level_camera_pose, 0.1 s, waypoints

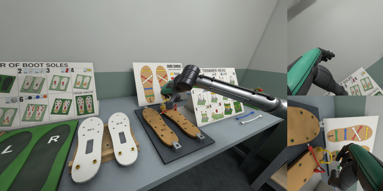R 163 215 462, 51 72 47, -68 0 73, 14, tips 17 26 107, 17 68 108, 7 43 74, -10 40 66, -22 39 59. L -278 -129 202, -11 66 75, 9 76 -65, 96, tips 15 12 123, 21 -106 124, 4 -106 125, -13 -107 122, -28 -104 102. Base. Head -8 6. Camera 325, 2 40 92, 100 -4 0
R541554366551572547432500573014t500500500i500500500m500500500r500500500l500500500 L431468300489566575509576435096t500500500i500500500m500500500r500500500l500500500 B500500500 E500500

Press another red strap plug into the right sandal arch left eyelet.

R541554366551572547432500573015 L430468300490566575509576435096
